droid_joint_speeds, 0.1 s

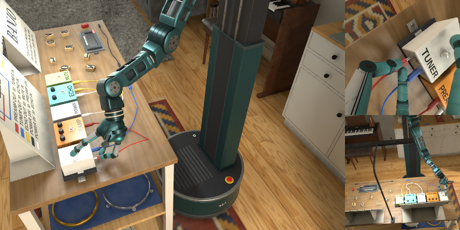R joints -22 32 50 31 -66 70, 578 227 869, 46 -4 -89, 37 -90 23, 60, tips 0 -9 149, 80 46 149, -11 6 150. Torso joints 786. Base. Camera 675 926 1668, -35 -65 -68, -89 46 1

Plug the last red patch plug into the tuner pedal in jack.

[0.02, 0.06, -0.11, 0.02, 0.03, -0.05, 0.51, 0.000, 0.000, 0.000, 0.000, 0.000, 0.000, 0.000, 0.000, 0.000, 0.000, 0.000, 0.000, 0.00]
